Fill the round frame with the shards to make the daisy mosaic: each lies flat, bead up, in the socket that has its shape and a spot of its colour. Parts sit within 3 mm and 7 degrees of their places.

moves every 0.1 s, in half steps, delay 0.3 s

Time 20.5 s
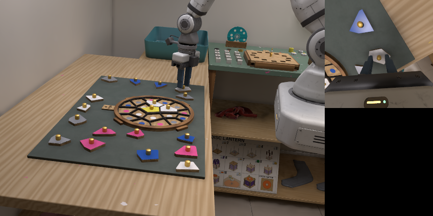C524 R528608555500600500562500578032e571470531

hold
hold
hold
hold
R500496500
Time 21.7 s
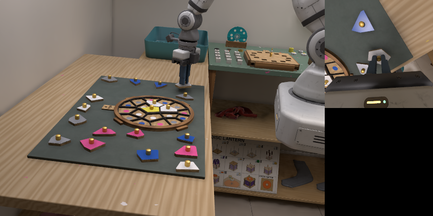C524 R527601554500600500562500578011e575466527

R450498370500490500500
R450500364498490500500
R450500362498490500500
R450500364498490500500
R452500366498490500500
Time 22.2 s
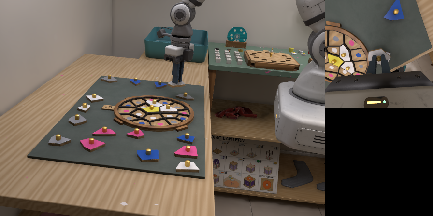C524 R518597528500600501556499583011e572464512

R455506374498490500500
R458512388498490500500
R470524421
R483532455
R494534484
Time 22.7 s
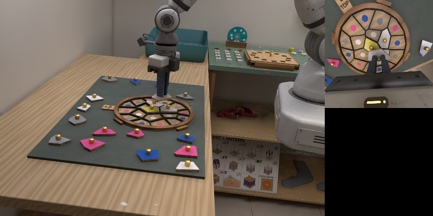C524 R506597495500600500549500587011e565469496

R498526496500498502500
R500514500
R500504500
hold
hold
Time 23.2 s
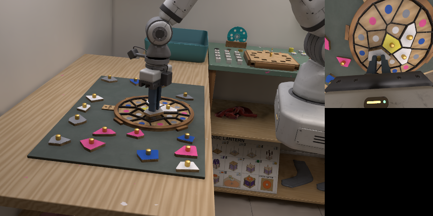C524 R502604486500600500547500588011e560473493

R500504500
R500510500
R500516500
R500516500500500498513
hold
R500502500
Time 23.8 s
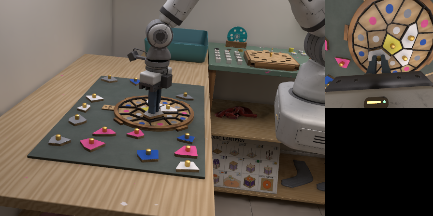C524 R502606486500600500547500588011e559474493

hold
R502498500
R500488500
R500476502
R491462507
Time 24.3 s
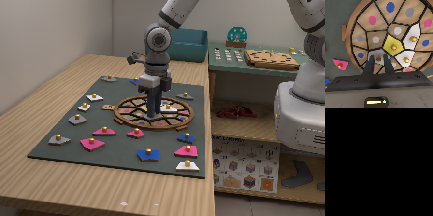C524 R502608486501600500547500588024e558475493

R477458514500500500508
R445468532
R415482551
R390496568
R381500573
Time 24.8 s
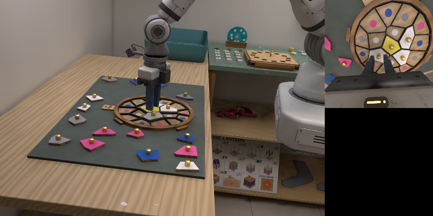C524 R499600488500600500547500588027e560473495

R377500575500500502500
R377500575
R385504570
R398508563
R428516544
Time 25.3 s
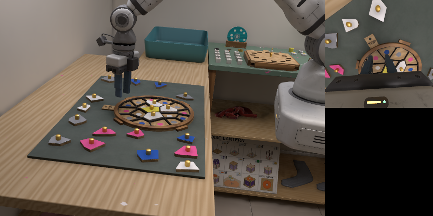C524 R474599504501600500547500588032e548485502

R460522524
R485522508
R496516502
R500508500
hold
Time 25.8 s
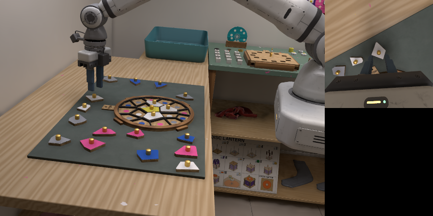C524 R452603517501600500547500588032e536506509

hold
hold
R500510500
R500522500
R500526500
R500520500500500500468
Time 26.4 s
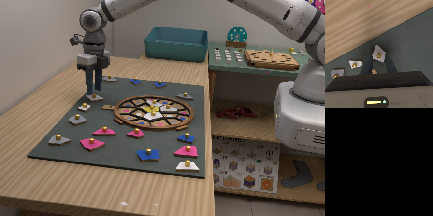C524 R452604517500600500547500588032e535507509

R500510500
hold
hold
hold
hold
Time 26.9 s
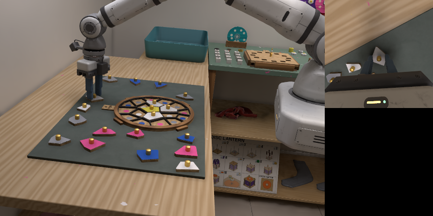C524 R451609517500600500547500588028e534509509

hold
hold
R500496500
R500482500
R502466500
R511448493500508500500
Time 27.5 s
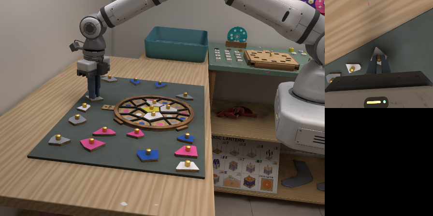C524 R451609517500600500547500588011e534509509

R524442483500520500500
R556454462500546500500
R589474443500570500500
R613490424500590500500
R622498419500600498500
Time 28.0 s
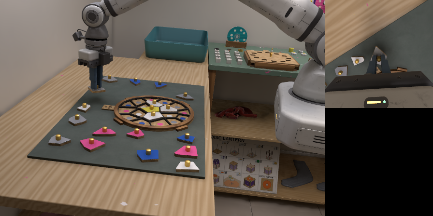C524 R455599515500600500555500584011e538502508

R621506421500600498500
R607512431498588498500
R575522450498562500500
R541532474500536500500
R515534490500516498500
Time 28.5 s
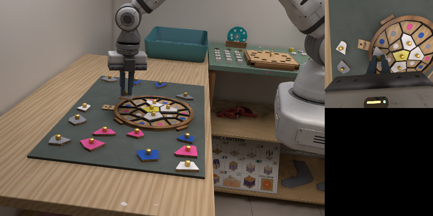C524 R485598495500600500599500512011e555477497

R506528497
hold
R500504500
hold
hold
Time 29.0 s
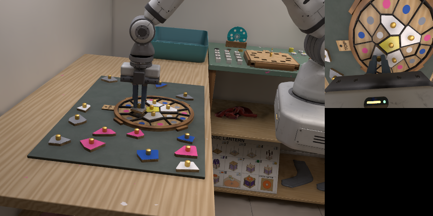C524 R491605491500600500600500495011e555478495

R500504500
R500510500500500502500
R500516500
R500516500500500500513
hold
hold
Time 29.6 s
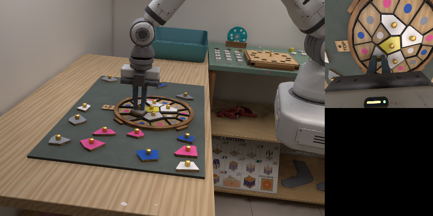C524 R491607491500600500600500495011e554479495

hold
hold
R500488500
R498476500
R490462501
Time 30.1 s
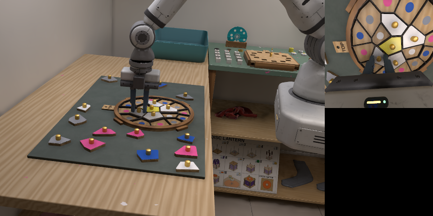C524 R491608491500600500600500495024e553480495

R474458503500500500508
R441468508
R407482512
R379496515
R367500514
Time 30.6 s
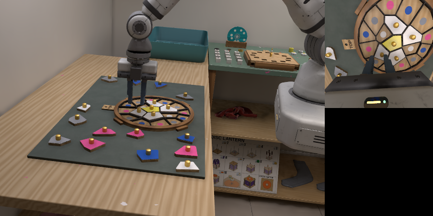C524 R485600492500600500600500496032e554478496

R373504513
R387508512
R420516508
R454522505
R482520502
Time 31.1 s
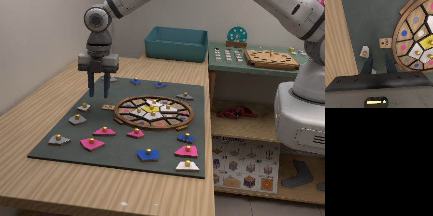C524 R454600495501600500600499496032e538501498

R494516501
hold
hold
hold
R502512500
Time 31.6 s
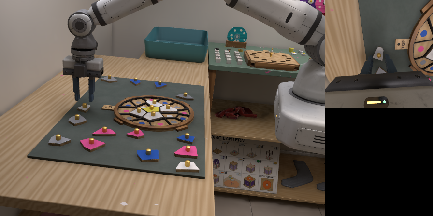C524 R448604496500600500600500496032e534509498

R502522500
R502526500
R500520500500500500468
hold
hold
hold
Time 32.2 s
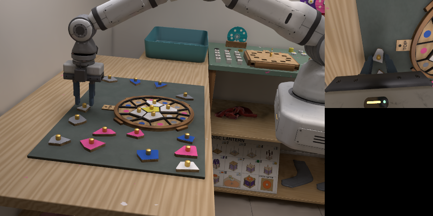C524 R448608496500600500600500496032e533511498

R500500500
hold
R500498500
R500484500
R502466500500498500500
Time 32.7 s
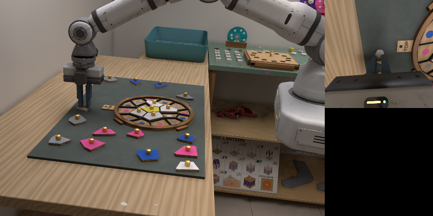C524 R448609496500600500600500496011e533512498

R506448501500492500500
R512442503500480500500
R527454505500456500500
R543474510500430500500
R558490512500410500500
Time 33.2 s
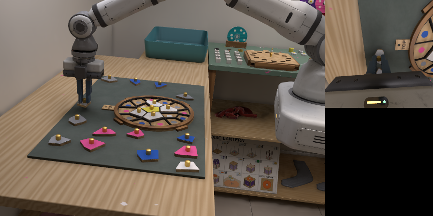C524 R449602496500600500600500499011e535506498

R562496514500398498500
R564500511502394498500
R564500511502394500500
R564500513500394500500
R564498515500392500500
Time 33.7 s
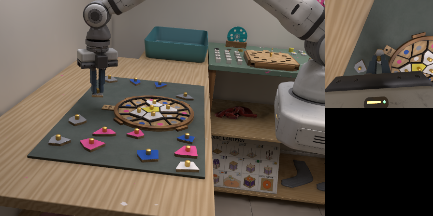C524 R461597499500600500577500564011e543492500

R564500515500392498500
R564500513502394498500
R564500513500394500500
R564500511500394500500
R560504512500400500500
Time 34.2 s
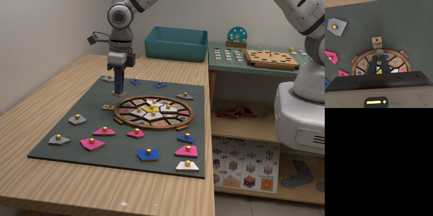C524 R477597502500600500493500600011e552481501

R551512511502412498500
R537524508502440498500
R521532504500466500500
R508532501500486500500
R502524502
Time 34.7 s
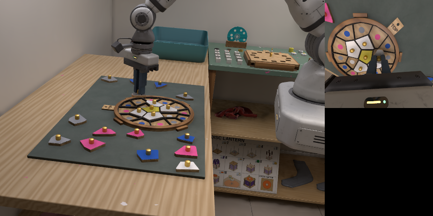C524 R492599505500600500421500561011e558475503

R500514500
R500504500500500500500
hold
hold
hold
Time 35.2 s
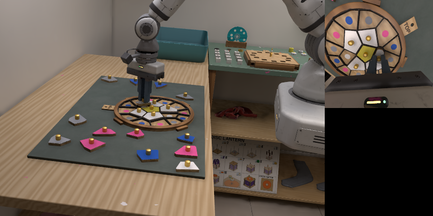C524 R494605505500600500415500553011e556477503

R500504500
R500510500
R500516500498500500500
R500516500498500500513
hold
hold
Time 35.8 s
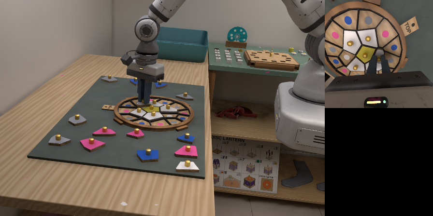C524 R494606505500600500415500553011e555478503

R500500500
R500498500
R500488500
R502474498
R505462489
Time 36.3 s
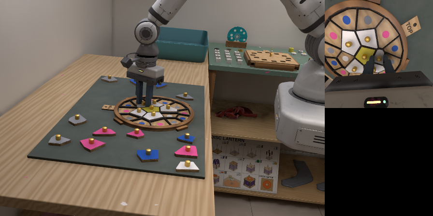C524 R494608506500600499415500553024e554478503

R511460475500500500508
R522468441
R535482408
R544494379
R548498366
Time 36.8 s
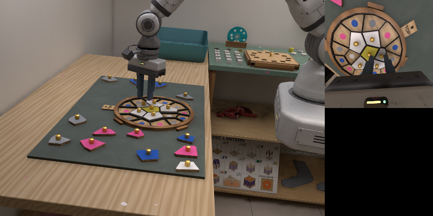C524 R496600500500600499415500553032e560473500

R552500362
R552498362
R552500362
R552500362
R552500362
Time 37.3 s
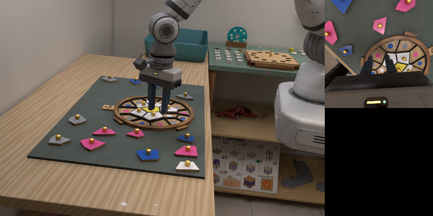C524 R508599467500600500415500553032e566469483

R550500364
R547504372
R541508387500500500500
R528516421
R515520454
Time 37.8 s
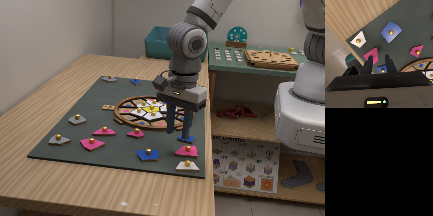C524 R521599433500600500415500553032e572470466

R506520483
R502516496
hold
hold
hold
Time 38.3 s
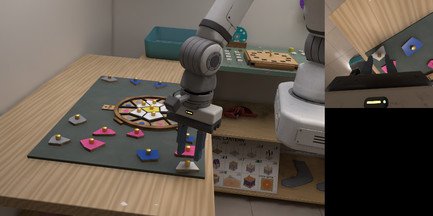C524 R525603422500600500415500553032e573474458

hold
R498512502
R498522502
R498526502
R500520500500500500468
R500512500
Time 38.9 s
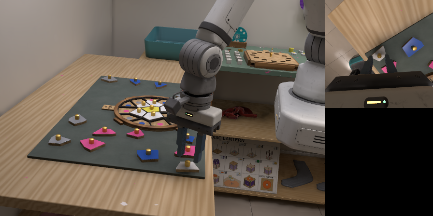C524 R525605422500600500415500553032e571475458

R500504500
hold
hold
hold
R500496500
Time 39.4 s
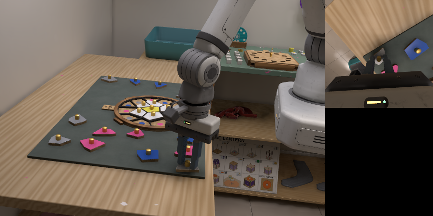C524 R524609422500600500415500553014e570477457

R500482500
R500466502500502500500
R501450506500508500500
R500444516500520500500
R496456537500546500500
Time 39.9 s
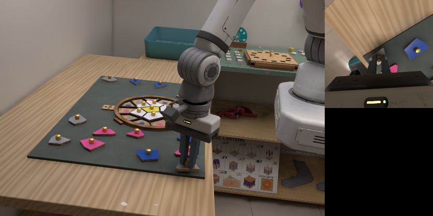C524 R524607422500600500415500553011e572475458

R492476559500572500500
R488492576500594500500
R486498582500604500500
R487500586500608500500
R489500586500610500500
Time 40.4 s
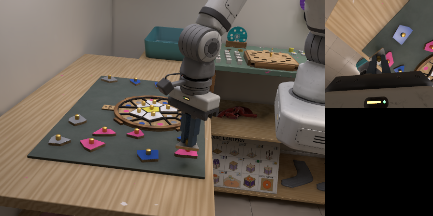C524 R523597431500600500442500581011e575468467

R489500586500610500500
R489498586500610500500
R487500586500610500500
R487500586500610500500
R487500586500608500500
